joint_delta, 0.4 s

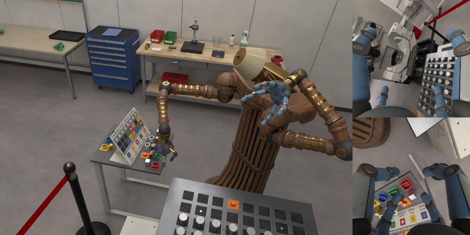R joints 38 92 -98 108 -91 81 -84, 639 -110 985, 0 0 -100, 90 -44 0, 80, tips 0 -50 179, 49 0 179, 0 50 179, -50 0 179. L joints 98 111 1 133 -75 100 -38, 336 339 1656, 95 16 -28, 10 -97 -22, 195, tips 0 110 179, 110 0 179, 0 -110 179, -110 0 179. Torso joints 344. Base. Camera 1163 1062 2346, -37 -71 -61, -90 44 3

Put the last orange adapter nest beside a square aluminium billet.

R399512521531517517554501t500500500i500500500m500500500r500500500 L500502500496500500498500 T497 B500500500
